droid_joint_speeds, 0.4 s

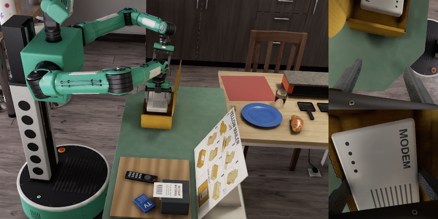R joints 106 15 -110 93 105 -74 -20, 579 -2 93, 1 0 -100, 100 4 1, 105. L joints 94 53 -84 101 115 -84 -39, 565 215 183, -11 -41 -91, -99 -1 12, 70. Torso joints 539. Base. Camera 731 -1632 1208, -6 81 -58, 99 10 4

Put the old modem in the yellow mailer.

[-0.18, -0.04, -0.14, -0.03, -0.16, 0.19, 0.04, 0.14, 0.00, 0.00, 0.00, 0.00, 0.00, 0.00, 0.00, 0.37, 0.002, 0.000, 0.000, 0.000]
